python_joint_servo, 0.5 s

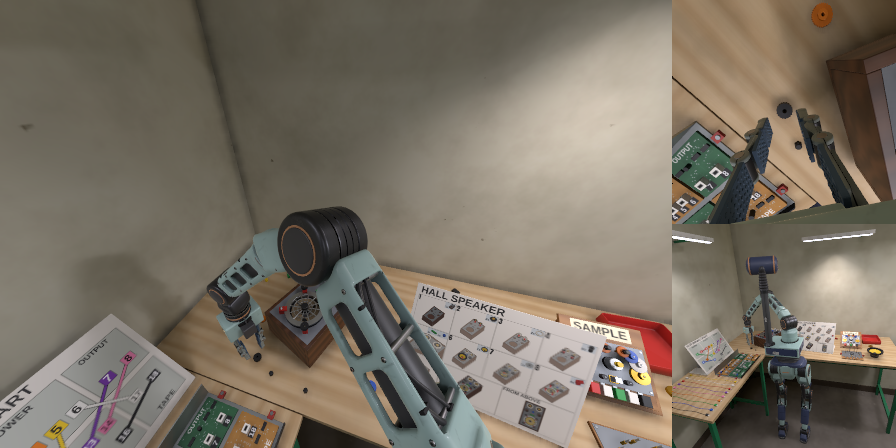R joints -50 53 22 88 -26 44 21, 268 504 876, 0 0 -100, 88 -47 0, 36. Torso joints 421. Base. Head 17 35. Camera 4 160 1575, 79 23 -57, 29 -96 0
arm.servo_j([-0.866, 0.925, 0.386, 1.538, -0.447, 0.764, 0.359])
arm.gripper.move(0.036)
torso.move(0.421)
base.move(0.000, 0.000, 0.000)
head.move(0.289, 0.603)

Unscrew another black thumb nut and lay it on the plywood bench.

arm.servo_j([-0.983, 0.755, 0.206, 1.542, -0.183, 0.861, 1.151])
